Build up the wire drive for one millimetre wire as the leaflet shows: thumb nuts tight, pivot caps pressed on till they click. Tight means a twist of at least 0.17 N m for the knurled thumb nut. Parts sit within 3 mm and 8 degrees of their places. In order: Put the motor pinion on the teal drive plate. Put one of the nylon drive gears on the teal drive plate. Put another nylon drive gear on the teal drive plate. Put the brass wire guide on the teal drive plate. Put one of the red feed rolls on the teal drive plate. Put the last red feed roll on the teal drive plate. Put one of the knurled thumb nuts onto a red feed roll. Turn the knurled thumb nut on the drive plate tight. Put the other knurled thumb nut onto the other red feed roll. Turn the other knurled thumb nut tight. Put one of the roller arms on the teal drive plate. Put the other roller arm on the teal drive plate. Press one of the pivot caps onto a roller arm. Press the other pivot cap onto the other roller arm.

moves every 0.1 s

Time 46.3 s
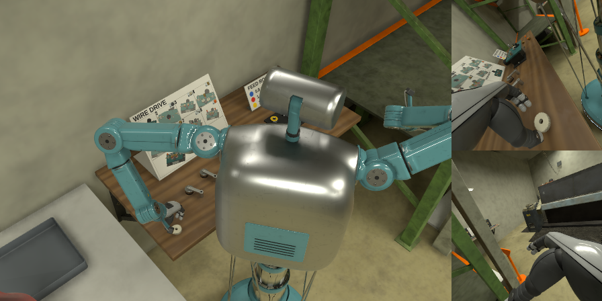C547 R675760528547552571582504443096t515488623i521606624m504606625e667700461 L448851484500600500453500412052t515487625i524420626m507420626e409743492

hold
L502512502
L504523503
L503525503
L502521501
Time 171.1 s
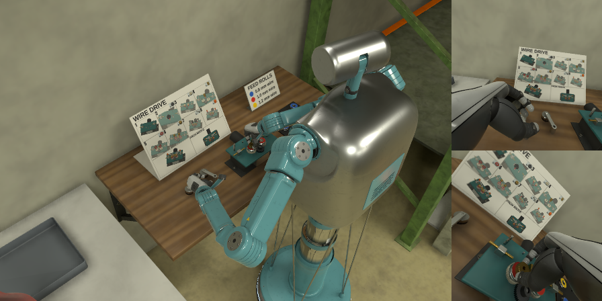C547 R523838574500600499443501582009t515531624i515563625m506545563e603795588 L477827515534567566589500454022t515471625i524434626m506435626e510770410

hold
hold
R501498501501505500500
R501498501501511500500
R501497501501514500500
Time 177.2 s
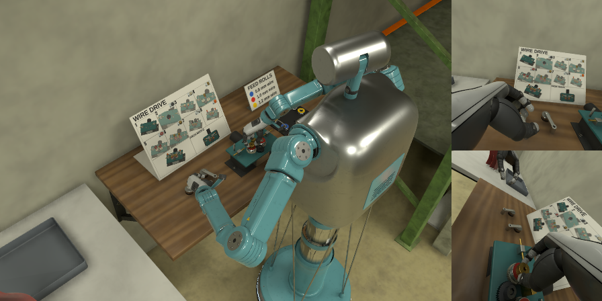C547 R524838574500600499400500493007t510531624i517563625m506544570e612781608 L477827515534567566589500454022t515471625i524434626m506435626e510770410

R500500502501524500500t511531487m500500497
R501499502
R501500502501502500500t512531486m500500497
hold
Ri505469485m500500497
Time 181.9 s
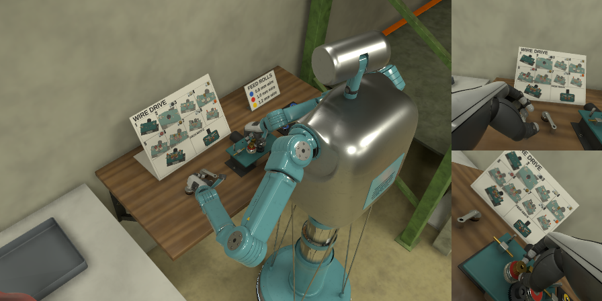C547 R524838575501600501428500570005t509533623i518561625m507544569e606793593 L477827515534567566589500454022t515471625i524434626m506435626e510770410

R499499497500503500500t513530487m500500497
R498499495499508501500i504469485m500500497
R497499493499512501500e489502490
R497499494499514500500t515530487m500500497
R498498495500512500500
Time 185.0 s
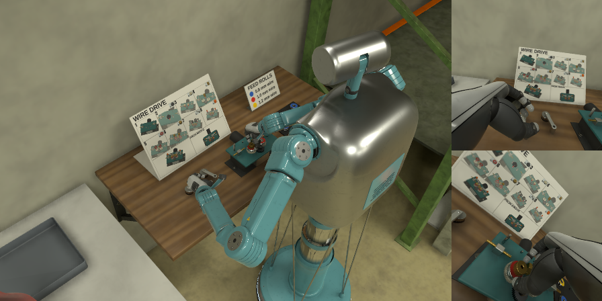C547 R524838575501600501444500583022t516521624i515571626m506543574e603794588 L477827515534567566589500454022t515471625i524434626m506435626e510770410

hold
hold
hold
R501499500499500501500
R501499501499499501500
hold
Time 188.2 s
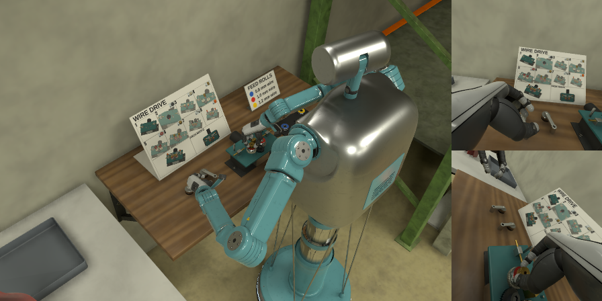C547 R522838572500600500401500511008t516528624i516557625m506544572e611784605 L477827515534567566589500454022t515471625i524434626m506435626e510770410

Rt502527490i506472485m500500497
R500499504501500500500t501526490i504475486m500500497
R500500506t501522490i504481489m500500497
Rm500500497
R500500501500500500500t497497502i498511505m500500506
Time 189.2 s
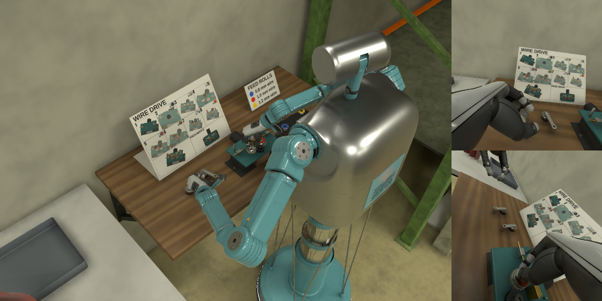C547 R522838570500600499401500510000t517536625i517550625m506543574e611785604 L477827515534567566589500454022t515471625i524434626m506435626e510770410

Rt500518494i502487495m500500498
Rt502529487i505473487m500500497
R500500500t500516495i502488496m500500497
Rt499503499i500504501m500500497
Rm500500499
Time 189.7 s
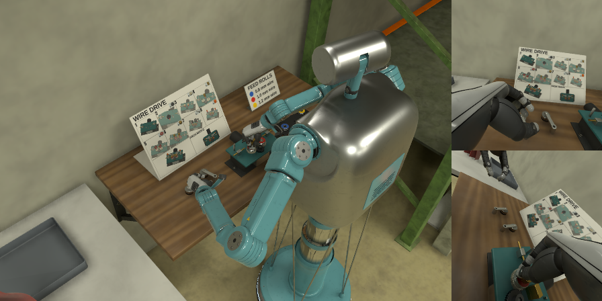C547 R522838570500600499401500510000t516538625i517549625m506543571e611785604 L477827515534567566589500454022t515471625i524434626m506435626e510770410

Ri500504501m500500502
hold
Rt499502499i500504501
Rt499495500i499511502m500500501
Rt499486499i498519501m500500501
Rt499483499i498522500m500500501
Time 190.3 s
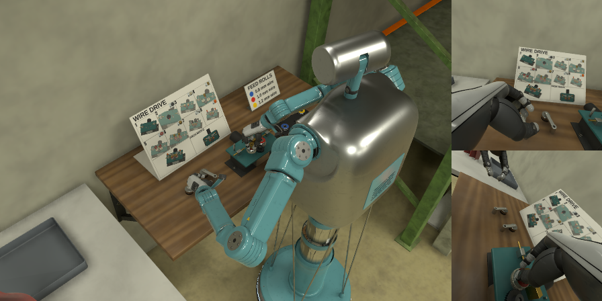C547 R522838570500600499401500511007t516531625i516560627m506543573e611785604 L477827515534567566589500454022t515471625i524434626m506435626e510770410

Ri498517499
Rt500493500i499509499
Rt500498500
hold
Rt500501500
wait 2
R502501511502500500500
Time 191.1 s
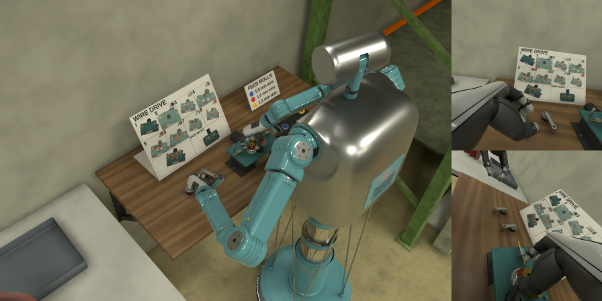C547 R522838570500600499401500510022t515521624i515573626m506543574e611785604 L477827515534567566589500454022t515471625i524434626m506435626e510770410

R504501521
R503501518502501500500
hold
R500500501
hold
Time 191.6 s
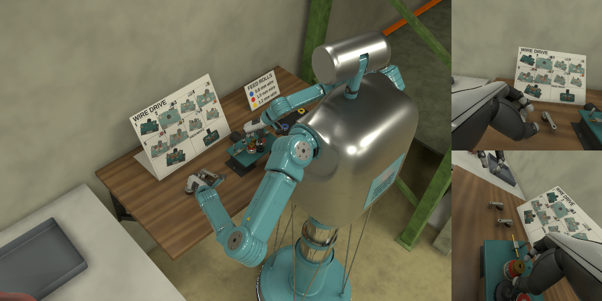C547 R523838576500600501401500511022t515522624i515573626m506543574e613783606 L477827515534567566589500454022t515471625i524434626m506435626e510770410

hold
hold
R501500496499499500500t500501500i500499500
R501501492498499500500t501509498i501491498m500500499
R501501493t500502500i500498500m500500501
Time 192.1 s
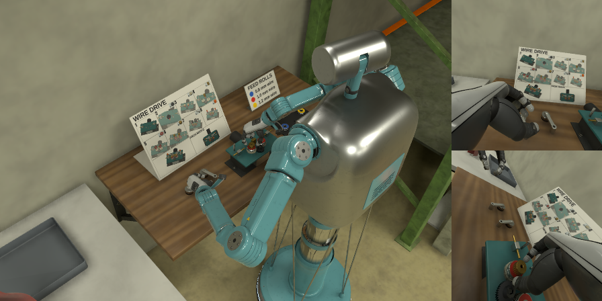C547 R524838575500600500401500510019t515523624i515571625m506543574e613784606 L477827515534567566589500454022t515471625i524434626m506435626e510770410

R500500497t500506499i500494499m500501500
Rt501514496i502486496m500500498
Rt500501500i500498500m500501500
Rt500507498i501492498m500500498
Rt499494502i499505501m500500502
Ri499505501
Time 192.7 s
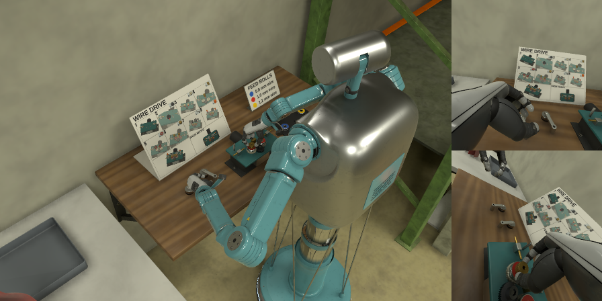C547 R524838574500600500401500510011t516529623i516566625m506544573e613784606 L477827515534567566589500454022t515471625i524434626m506435626e510770410

Rt500507499i500493498m500500501
Rt502523493i503478493m500500497
Rt503533487i505468487
Rm500500497
Ri505470487m500500497
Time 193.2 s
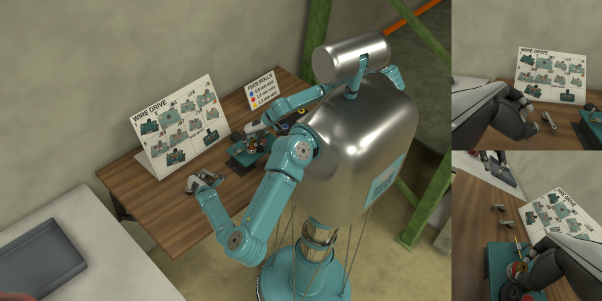C547 R524838574500600500401500511008t516531623i516564624m506544571e613784606 L477827515534567566589500454022t515471625i524434626m506435626e510770410

Rt503529488m500500497
Rm500500497
Rm500500497
hold
R500500500500501499500m500500497
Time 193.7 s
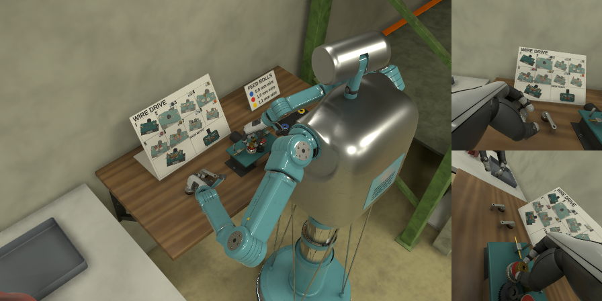C547 R524838574500600500401500511008t516531624i515564624m507544566e613784606 L477827515534567566589500454022t515471625i524434626m506435626e510770410

R500500500500505499500
R500500500500510500500m500500497
R500500500501513500500
R500500500501513500500
R500500500500513500500
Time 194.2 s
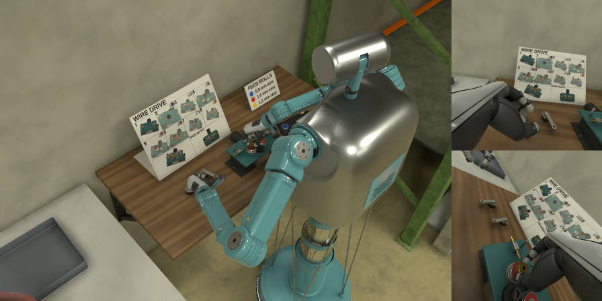C547 R523838574500600500404500529008t513531624i515563624m507544563e612787602 L477827515534567566589500454022t515471625i524434626m506435626e510770410

R501500501500512500500
R501500501500508500500
hold
R501500501t509529487m500501499
hold
hold
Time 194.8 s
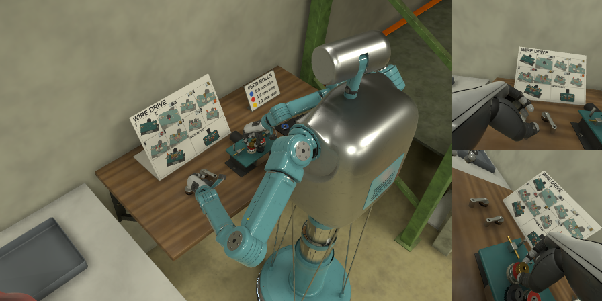C547 R523838574500600500407500538008t511531623i516563624m507545562e611789600 L477827515534567566589500454022t515471625i524434626m506435626e510770410

R501500501501507500500
R501500501501514500500e493504493
R501500501500517499500t510529488
R501500501500516499500
R502500501500511500500t513529488i504472488
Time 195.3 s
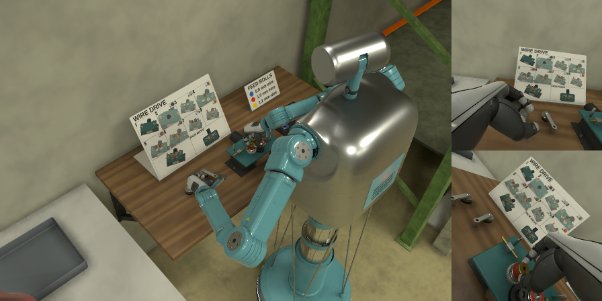C547 R523838574500600500418500557008t509532623i517563624m507545562e608791596 L477827515534567566589500454022t515471625i524434626m506435626e510770410

R502500501
Rt515530487
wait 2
Rt508516495i501485495
Rt499500500i500499500
Rt500499500i500501500
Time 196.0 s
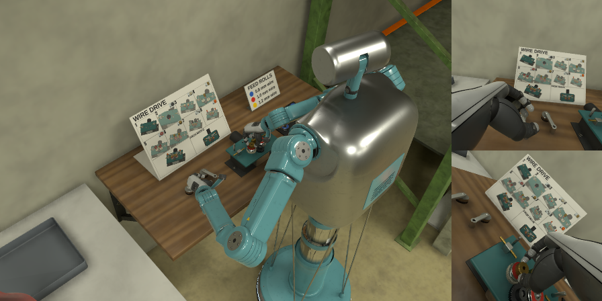C547 R523838574500600500419500559008t509531623i519564625m507545562e608792596 L477827515534567566589500454022t515471625i524434626m506435626e510770410

Rt500498500i499501500
Rt501498500i500501500
R501500500500500499500t501497500i500502500
Rt500496500i500503500
Rt500497500
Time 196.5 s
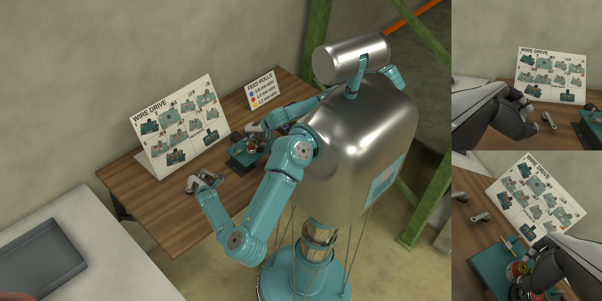C547 R524838574501600500419501559015t509527623i519568625m507545562e608792596 L477827515534567566589500454022t515471625i524434626m506435626e510770410

hold
Rt502497501i499501500m500499504
Rt504497501i498500500m500499506
Rt505498501i498501500m500500507
Ri498501500m500500506
Rm500500506
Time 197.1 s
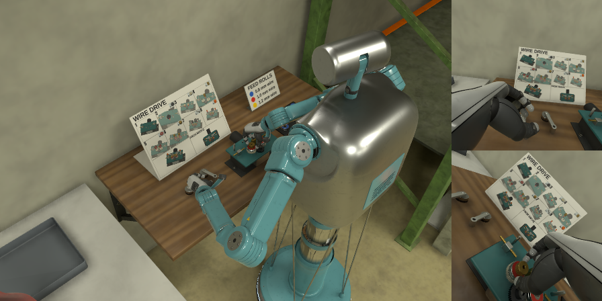C547 R524838574501600500419501559019t514523624i516570625m507544569e608792596 L477827515534567566589500454022t515471625i524434626m506435626e510770410

Rt501500500
R500498500t501497500i499503500
R502489502500499500500m500500501
R507480505500496500500
R522482515500489500500
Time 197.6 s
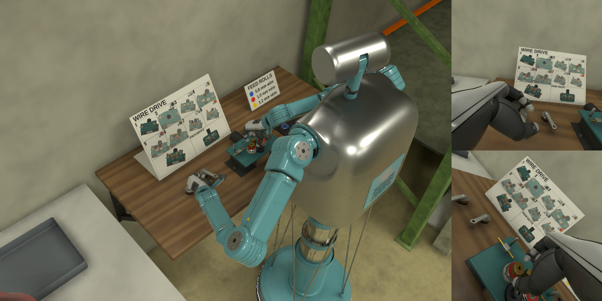C547 R524835575500600500418500558022t515521624i515572625m507544574e609790598 L477827515534567566589500454022t515471625i524434626m506435626e510770410

R536490525500483500500
R545496531500477500500e559475535
R547499531500474500500e562467533
R547500530499471499500e561462527
R546501530499470499500e556459520
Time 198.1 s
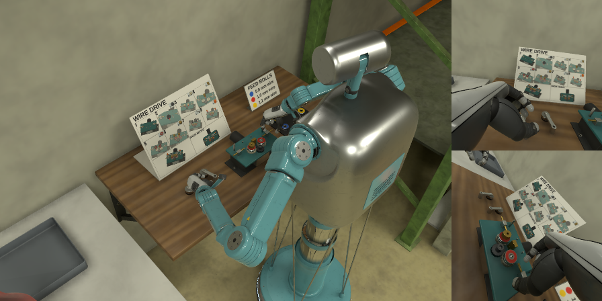C547 R546831590501600501402501519023t515521624i515573625m507544574e637777614 L477827515534567566589500454022t515471625i524434626m506435626e510770410

R546504531499469500500
R546508531499470500500
R542513529499472500500
R538517527499475500500
R534522525499478500500
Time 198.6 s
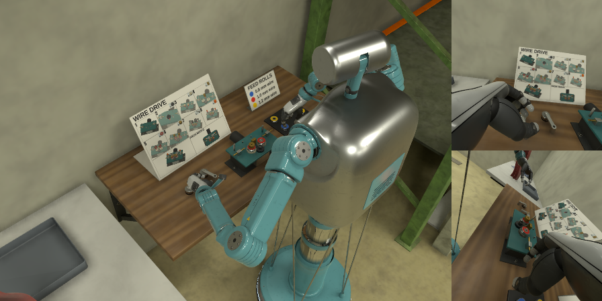C547 R569836605501600500405501468023t515521624i515573625m507544574e656760618 L477827515534567566589500454022t515471625i524434626m506435626e510770410

R532527522500480500500
R525529516500485500500
R515526510500491500500
R506517504500495500500
R502508501
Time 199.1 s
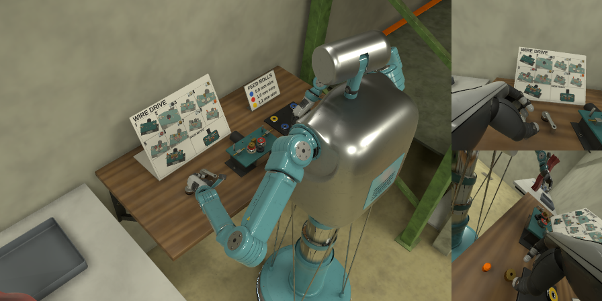C547 R579849613500600500415500447023t515521624i515573625m507544574e657763617 L477827515534567566589500454022t515471625i524434626m506435626e510770410

hold
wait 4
R499500500
hold
hold
R500507499e496501501
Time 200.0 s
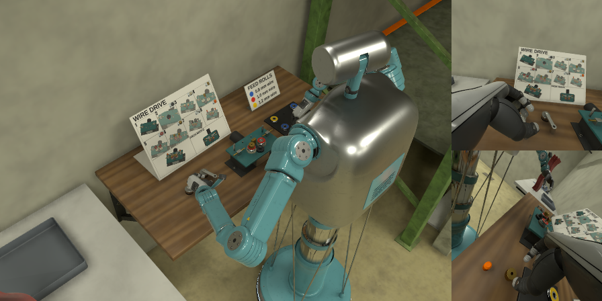C547 R579849613500600500415500447023t515521624i515573625m507544574e657763617 L477827515534567566589500454022t515471625i524434626m506435626e510770410

R499515499
R499521499
R500523499
R500519499
R500514500
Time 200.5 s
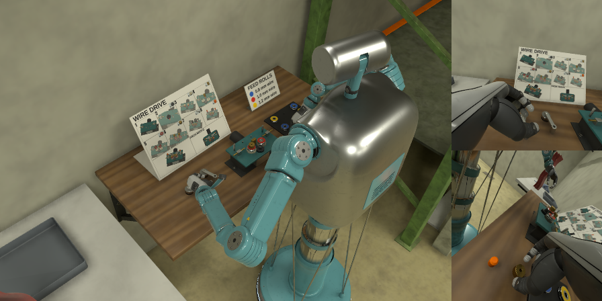C547 R579859612500600500415500447023t515521624i515573625m507544574e653768616 L477827515534567566589500454022t515471625i524434626m506435626e510770410

R500507501
R500503500
hold
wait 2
Rt500505500i500495500
hold
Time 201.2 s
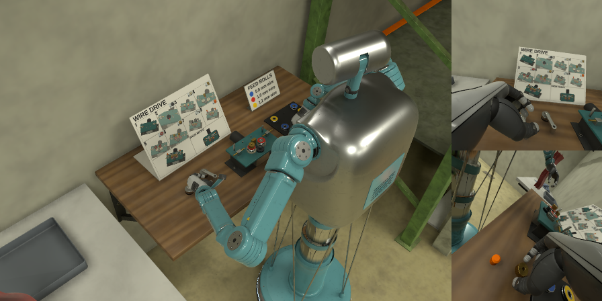C547 R579861612500600500415500447022t515521624i515572625m507544574e653770615 L477827515534567566589500454022t515471625i524434626m506435626e510770410

Rt500505500i500495500
Rt500504500i500495500
Rt500504500i500495500
Rt500504500i500495500
Rt500504500i500495500
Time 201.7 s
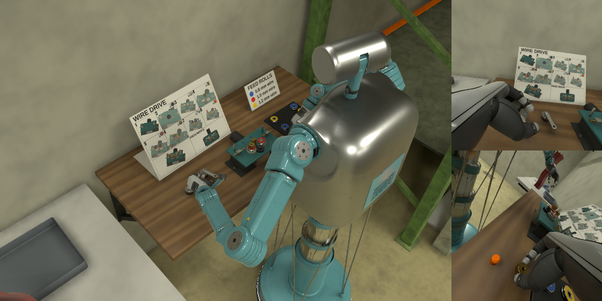C547 R579861612500600500415500447012t515528624i515565626m507544574e653770615 L477827515534567566589500454022t515471625i524434626m506435626e510770410

Rt500502499i500497499
Rt500506499i501493498m500500498
Rt501510497i502490496m500500497
Ri502490497
Rt501511497i502490497m500500497
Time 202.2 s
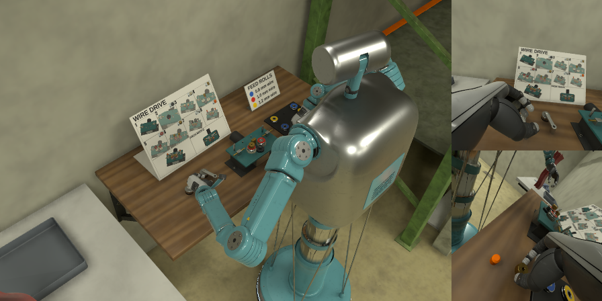C547 R579861612500600500415500447011t515528624i516563625m507544571e653770615 L477827515534567566589500454022t515471625i524434626m506435626e510770410

Rm500500497
Rm500500497
Rm500500497
R500497500
R500487500m500500497
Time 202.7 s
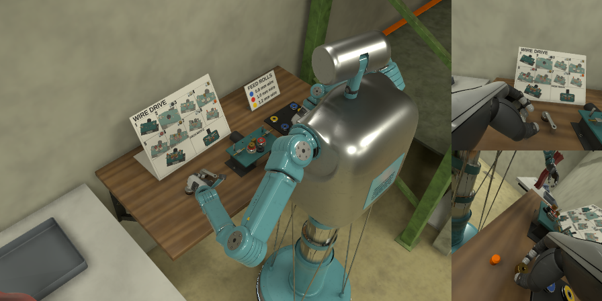C547 R579860612500600500415500447010t515529624i516563625m507544567e653769615 L477827515534567566589500454022t515471625i524434626m506435626e510770410

R499475499500499500500
R493466496500492500500m500500497
R486462492500486500500e493485509
R482465490500482500500e485488510
R480471488500481500500m500501499
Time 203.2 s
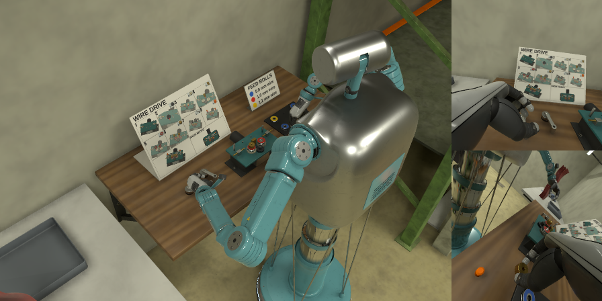C547 R574844609500600500425500433010t515529624i516563625m507544564e652762619 L477827515534567566589500454022t515471625i524434626m506435626e510770410

R479476487500481500500
R479478487500481499500
R478481487499481499500
R477484487499481500500
R477488486500481500500
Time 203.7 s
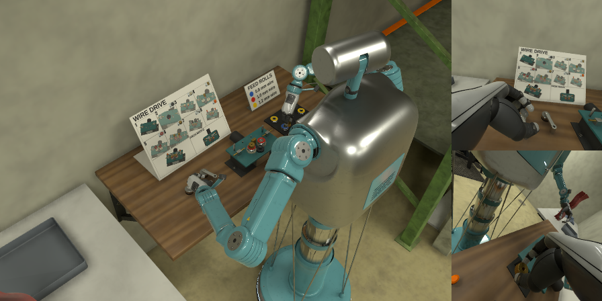C547 R563833602500600500453500412011t515529624i516563625m507545563e638762621 L477827515534567566589500454022t515471625i524434626m506435626e510770410

R476490485500481500500
R474493484500481500500
R473495484500481500500e458500496
R472497483500481500500e456499493
R471498482500482500500
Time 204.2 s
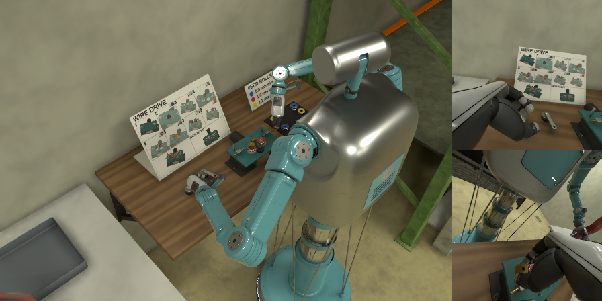C547 R551830595500600500482500402011t515529624i516563625m507545563e617762619 L477827515534567566589500454022t515471625i524434626m506435626e510770410

R469501480500482500500
R468503480501483500500
R472507483501487500500
R479510488500492500500
R490508494
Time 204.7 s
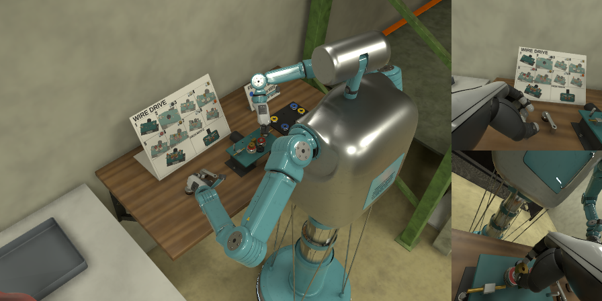C547 R535833585501600500512500401011t515529624i516563625m507545563e596765609 L477827515534567566589500454022t515471625i524434626m506435626e510770410

R497502498
R500500500
hold
hold
hold
R500501500501500500500
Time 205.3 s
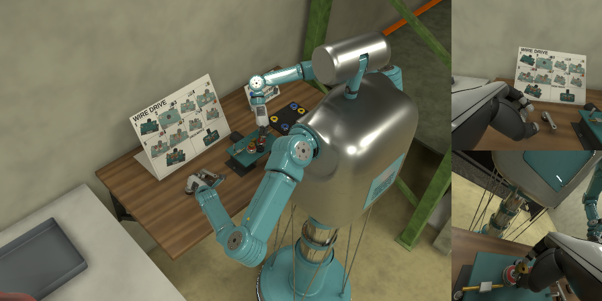C547 R535833584500600500512500401011t515529624i516563625m507545563e595765609 L477827515534567566589500454022t515471625i524434626m506435626e510770410

R500502501t502511498i501490498
R500503500
R500504500
R500505500
R500505500
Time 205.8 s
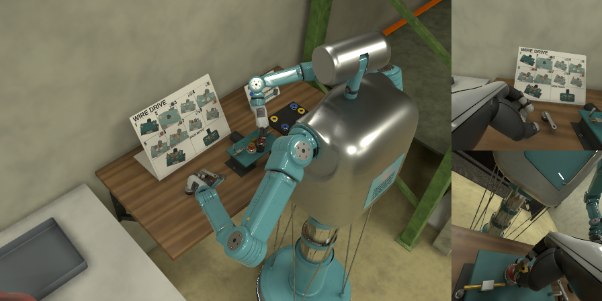C547 R535835584500600501512501401010t517530624i516564626m507545563e594766608 L477827515534567566589500454022t515471625i524434626m506435626e510770410

R500505500
R500505500
R500504500
R500503500
hold
R500500500
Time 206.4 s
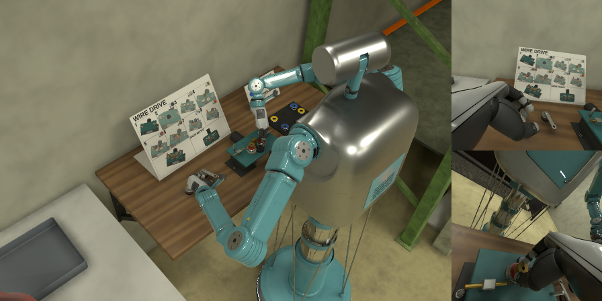C547 R534837584500600501512501401010t517529625i516564626m507545563e594767607 L477827515534567566589500454022t515471625i524434626m506435626e510770410

hold
hold
Rt499510497i501489497
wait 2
R500500500499508501500t500508497i501491497
R500500500499519501500t500503499i501496499
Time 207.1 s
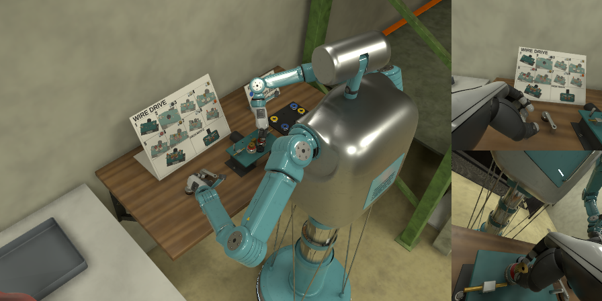C547 R535837584500600500504500400011t516529624i515564625m507545563e596767608 L477827515534567566589500454022t515471625i524434626m506435626e510770410

R500500501499535501500t500501500i500499500
R500500501500548500500t500504499i501496499m499499511e544502519
R500500501500552500500t500510498i501490497m499499509
R500501501500549500500t500515496i502484495m500499504
R500501501499545501500t501515496i502483495m500500497
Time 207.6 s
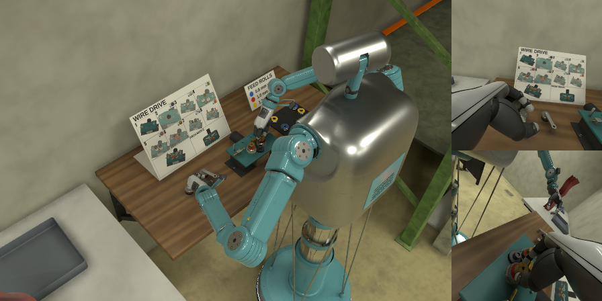C547 R535837584501600501436501423010t516529624i515564625m506544571e614768616 L477827515534567566589500454022t515471625i524434626m506435626e510769410

R500500500499542501500t501515496m500500497
R500500500499540500500m500500497
R500501500500542500500t501514496i502485495m500500497e517521492
R500501500500545500500t501512497i502487496
R500500501500549500500t502510498i502489497m500500497
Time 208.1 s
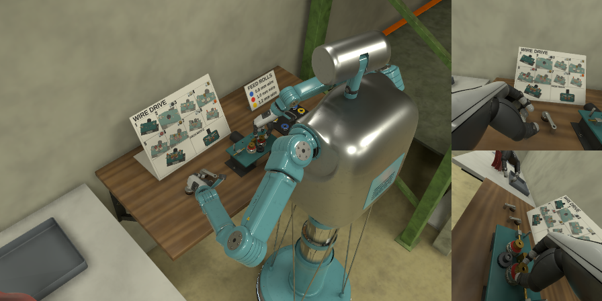C547 R535837584500600500401500489010t515529624i515563626m506544566e624775615 L477827515534567566589500454022t515471625i524434626m506435626e510770410

R500500501500553500500t502509498i502490497
R500500501501557500500m500501498
R500500501501559500500t501509498i501491498e475533465
R500500501501559500500m500501499
R500500501501558500500
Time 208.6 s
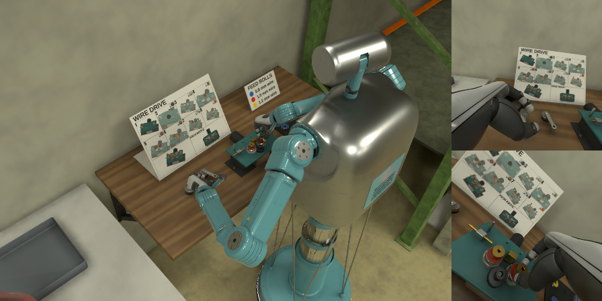C547 R534837585499600499445500583011t516528625i516563626m507545563e617792599 L477827515534567566589500454022t515471625i524434626m506435626e510770410

R501500500501551499500t501508498i500493498e464516463
R501500500500531499500t501507498i500495498
Rt501505499i500496499m500500502
R501500500501502499500m500499503
R500500500501500499500t501508498i501494498m500499503
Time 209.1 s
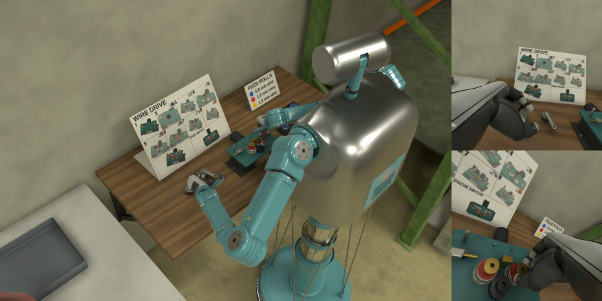C547 R535837585499600500480500598012t516528625i515564626m507544565e607796588 L477827515534567566589500454022t515471625i524434626m506435626e510770410

R500500500t501510498i501492498m500500501
Rt501509498i501493498m500501499
R501500500500499500500t500504499i500497499m500500499
R500499500500496499500t500499500i500501500
R500497500500480499500t500498500i500501500m500499501
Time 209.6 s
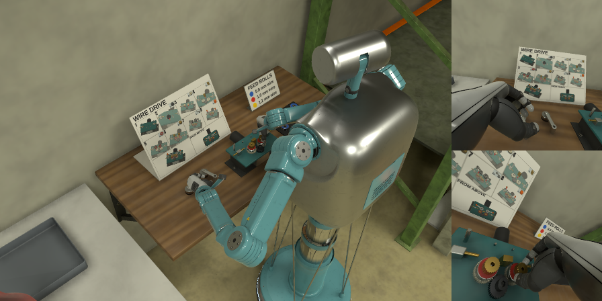C547 R534837584500600500474500597012t516527625i515565626m507544565e607796589 L477827515534567566589500454022t515471625i524434626m506435626e510770410

R500497500499458500500t500498500i500502500
R501498500499444500500t500497500i500502500e537479541
R501499500499440500500t500496500i500504500
R500500499499440500500i500504500m500500501e530467539
R500500499499440500500t500499500m500501504
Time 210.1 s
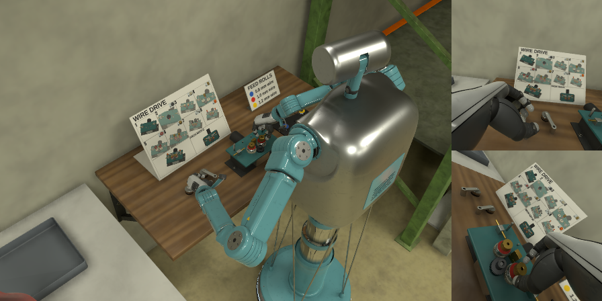C547 R535836584502600501405501531019t516523625i515569626m507543566e622785607 L477827515534567566589500454022t515471625i524434626m506435626e510770410

R500499500499444501500i500501500m500500506
R500499500498450501500t499501500m500500506
R500499500498454500500m500500505
R499499501499457500500m500500502
R499499502499460500500m499500502
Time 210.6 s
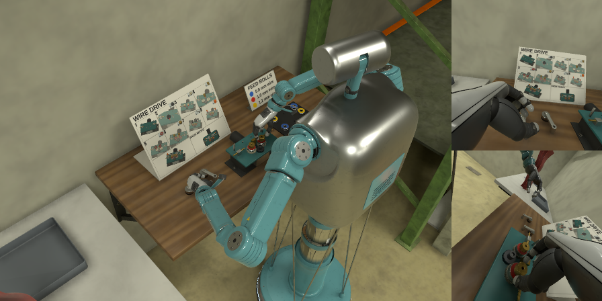C547 R535836585501600501414501448018t515524625i515570626m507543573e621768618 L477827515534567566589500454022t515471625i524434626m506435626e510770410

R499499501499460500500
R499499500499455500500
R499499499499450501500
R499501499499445500500
R499502499499443500500
